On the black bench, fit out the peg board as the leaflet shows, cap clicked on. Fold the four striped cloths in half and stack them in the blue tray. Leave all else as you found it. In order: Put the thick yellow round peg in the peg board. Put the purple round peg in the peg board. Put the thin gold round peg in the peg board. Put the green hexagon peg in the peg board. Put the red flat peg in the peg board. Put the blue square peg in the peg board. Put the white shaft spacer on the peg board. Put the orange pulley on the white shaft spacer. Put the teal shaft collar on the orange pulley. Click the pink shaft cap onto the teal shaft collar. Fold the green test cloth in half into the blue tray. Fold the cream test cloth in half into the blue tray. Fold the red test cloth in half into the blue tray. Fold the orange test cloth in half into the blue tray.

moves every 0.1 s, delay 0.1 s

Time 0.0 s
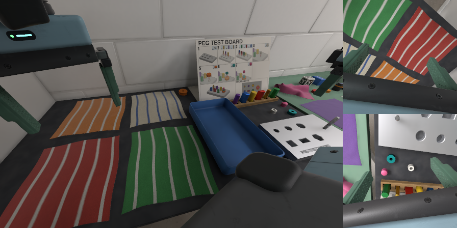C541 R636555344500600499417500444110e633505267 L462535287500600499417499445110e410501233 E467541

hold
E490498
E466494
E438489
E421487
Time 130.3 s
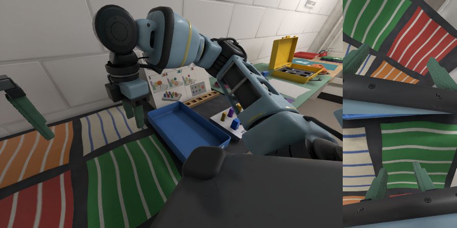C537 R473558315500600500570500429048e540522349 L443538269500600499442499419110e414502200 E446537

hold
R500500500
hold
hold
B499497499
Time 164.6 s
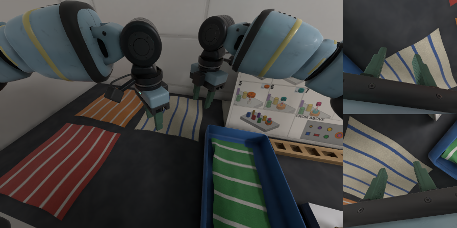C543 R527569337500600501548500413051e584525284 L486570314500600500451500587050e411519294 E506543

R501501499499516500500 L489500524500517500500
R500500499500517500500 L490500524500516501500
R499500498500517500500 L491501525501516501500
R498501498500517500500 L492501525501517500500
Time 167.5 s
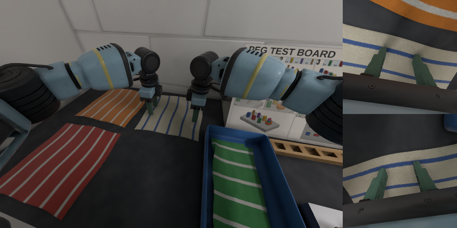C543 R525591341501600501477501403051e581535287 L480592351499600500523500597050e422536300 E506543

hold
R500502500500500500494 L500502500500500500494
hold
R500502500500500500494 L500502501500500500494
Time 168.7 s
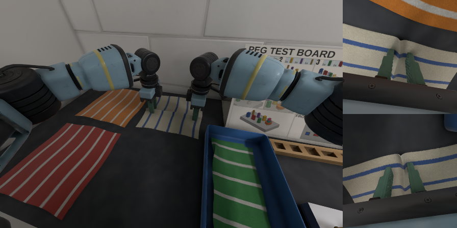C543 R525591341501600500477501403023e581535287 L480592351499600500523500597023e422536300 E506543

R500502500500500500494
L500502500500500500494
R501502501500500500494
L500502501500500500496
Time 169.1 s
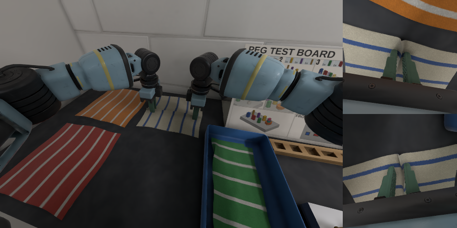C543 R525591341501600500477501403012e581535287 L480592351499600500523500597012e422536300 E506543

R500502500500500500496
L500502500500500500497
R501502501500500500497
hold
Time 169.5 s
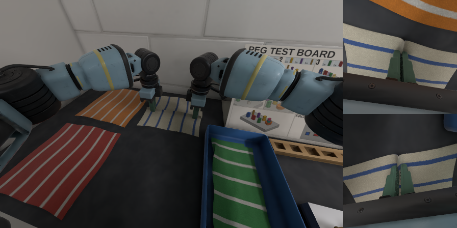C543 R525591341501600500477501403003e581535287 L480592351499600500523500597002e422536300 E506543

hold
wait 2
R501498501 L500498500
R501494501 L500494500
R500488500 L500488500
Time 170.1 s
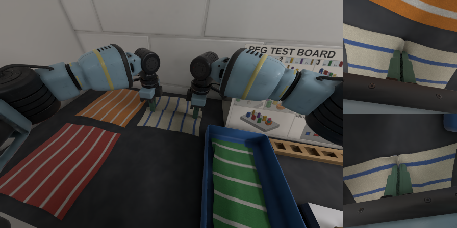C543 R525590341501600500477501403003e581535287 L480591351499600500523500597002e422536300 E506543

R500484499e499488499 L500483499
R499482499 L500481498e501487499
R499482499 L499482498
R499481499 L500482499
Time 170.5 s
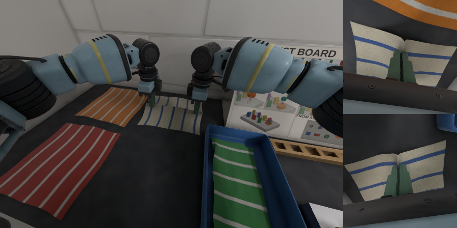C543 R525583340501600501477501403003e581530286 L480583351499600500523500597002e422531299 E506543

R500482499 L500482499
R500482499 L500482499
R500483499 L500482499
R499482499 L500482499
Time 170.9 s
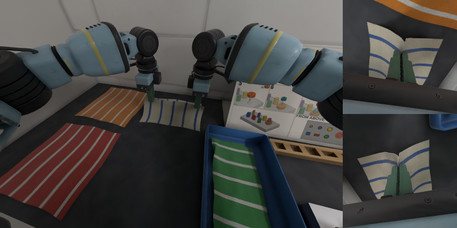C543 R525575340501600501477501403003e580527286 L480575350499600500523500597002e422528299 E506543

R499482499 L500482499
R500482498 L500482499
R500483499 L500482499
R500482499 L500483499
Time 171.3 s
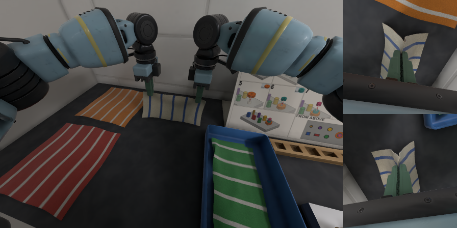C543 R525567339501600500477501403003e579523285 L480568350499600500523500597002e423524298 E506543

R499482499 L499483499
R499482499 L500482499e503487497
R500482499 L500482498
R500482499 L500482498
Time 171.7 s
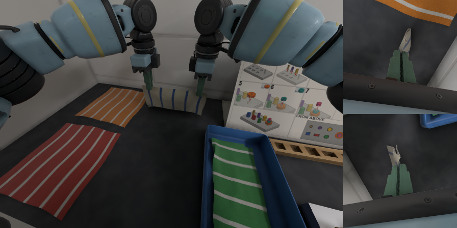C543 R524560339501600501476501403003e578520284 L480560349499600500523500597002e424520297 E506543

R500483499 L500482499
R499482499e495489497 L500482499
R500482499e495489497 L500483499
R500486499e496493498 L500486499
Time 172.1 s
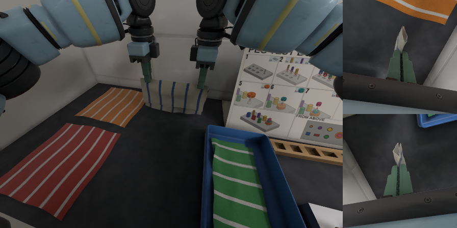C543 R524552338501600500476501403003e576515283 L480552349499600500523500597002e426516296 E506543

R500490500e497494498 L500490499
R500496500 L500495500
hold
hold
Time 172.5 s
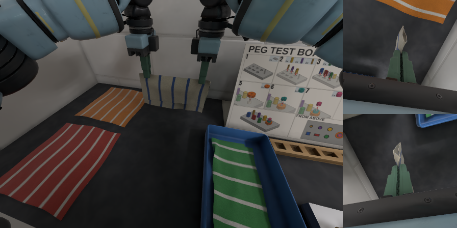C543 R524549338501600500476501403003e575514283 L480549349499600500523500597002e427515296 E506543

hold
hold
hold
hold
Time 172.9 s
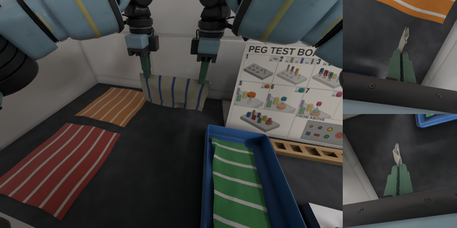C543 R524549338501600500476501403003e575514283 L480549349499600500523500597002e427515296 E506543

hold
hold
hold
hold
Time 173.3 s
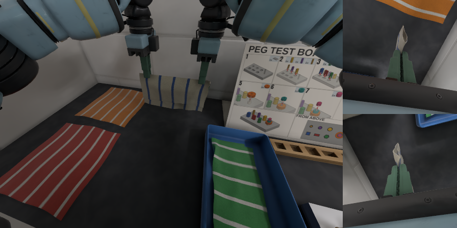C543 R524549338501600500476501403003e575514283 L480550349499600500523500597002e427515296 E506543

hold
hold
hold
hold
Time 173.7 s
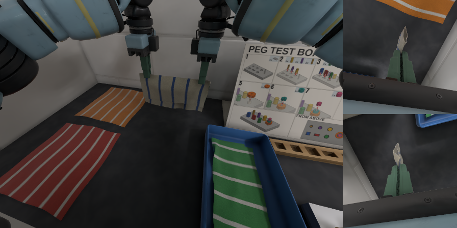C543 R524549338501600500476501403003e575514283 L480550349499600500523500597002e427515296 E506543

hold
hold
hold
hold
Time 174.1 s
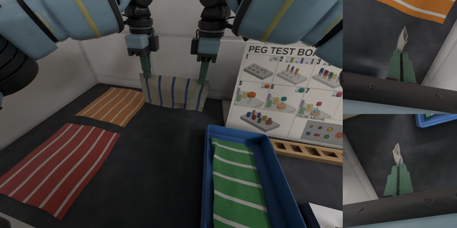C543 R524549338501600500476501403003e575514283 L480550349499600500523500597002e427515296 E506543

hold
B499499500
B495495502
B487489504
B479481507
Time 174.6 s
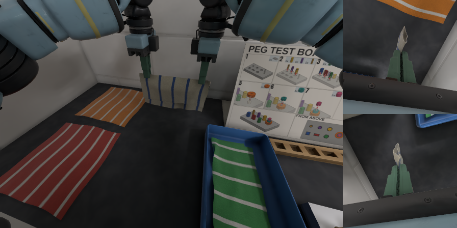C543 R524549338501600500476500403003e576514281 L480550349499600500523500597002e428515294 E506543

B472474509
B467469511
B464467512
B463467512
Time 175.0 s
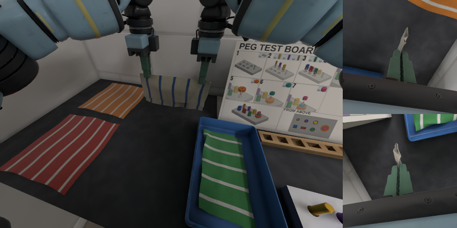C543 R524549338501600500476501403003e576514281 L480550349499600500523500597002e428515293 E506543

B465469511
B469473510
B475478508
B483484506
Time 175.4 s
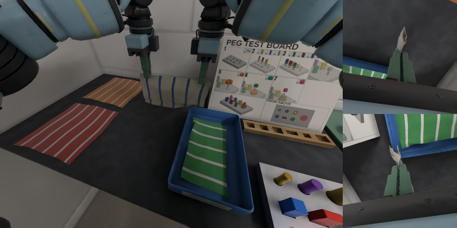C543 R524549338501600501476501403003e575514282 L480549349499600500523500597002e427515295 E506543

B492492503
hold
hold
R499500501
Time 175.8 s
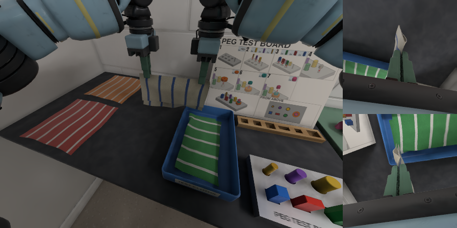C543 R524549338501600501476501403003e575514283 L480549349499600500523500597002e427515296 E506543

hold
hold
hold
hold
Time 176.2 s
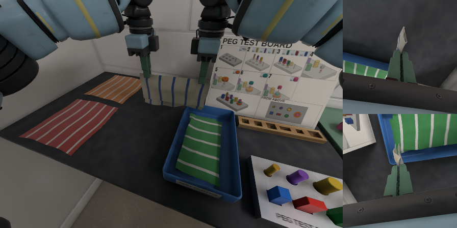C543 R524549338501600500476501403003e575514283 L480549349499600500523500597002e427515296 E506543

hold
hold
hold
hold
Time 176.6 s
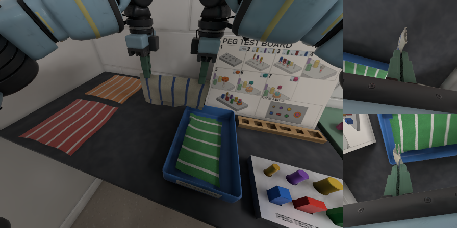C543 R524549338501600500476501403003e575514283 L480549349499600500523500597002e427515296 E506543

hold
hold
hold
hold
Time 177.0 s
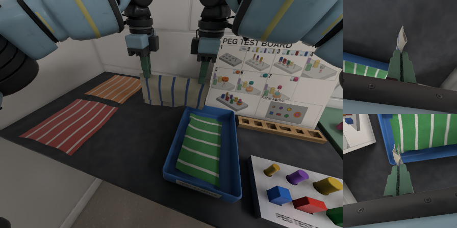C543 R524549338501600500476501403003e575514283 L480550349499600500523500597002e427515296 E506543

hold
hold
hold
hold
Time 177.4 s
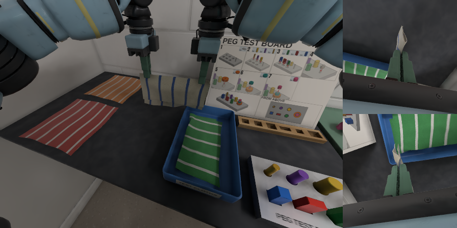C543 R524549338501600500476501403003e575514283 L480550349499600500523500597002e427515296 E506543

hold
hold
R501498500500499500500 L500498497500499500500
R501497499500497500500 L501497494500497500500
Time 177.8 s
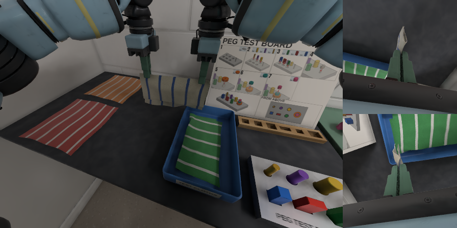C543 R524549338501600500477501403003e575514283 L480549349499600500523500597002e427515296 E506543

R502494498500495500500 L501494490500495500500
R503492498500493500500 L501492487500493500500
R504492498500492500500 L502492485500492500500
R505494498500492500500 L504494484499492500500
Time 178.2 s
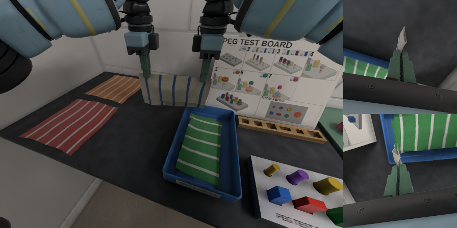C543 R525546338501600500485501401003e575513282 L480547344499600501514500599002e424513295 E506543

R507496498500490500500 L506496483499491500500
R508497498500489500500 L507497481500489500500
R510499498500487500500 L510498477500486500500
R512500498500484500500 L514500474500484500500e497492496
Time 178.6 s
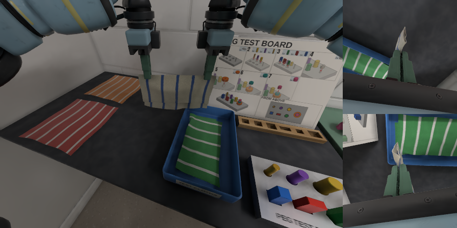C543 R528544337501600501500501400003e579513282 L483545336499600500499500600002e422512294 E506543

R513501498500483500500 L516500472499483500500
R512500497500483500500 L517500470499483499500
R511500497500483500500 L518501470499483499500
R510500497500482500500e511499496 L518500471500482500500
